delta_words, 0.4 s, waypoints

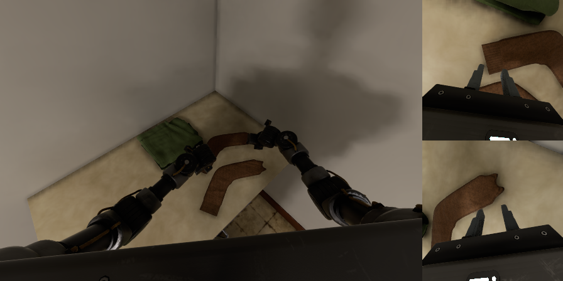R 222 768 524, -10 88 46, 98 15 -9, 39. L -40 767 380, -7 96 27, 76 -13 63, 38. Base. Head -5 55. Camera 1628, 0 82 57, 100 0 0

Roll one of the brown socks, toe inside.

R left 1 down 17 away 62 tipnear 4 ccw 14 tipright 9 L down 17 away 27 tipnear 7 ccw 23 tipright 9 B500500500
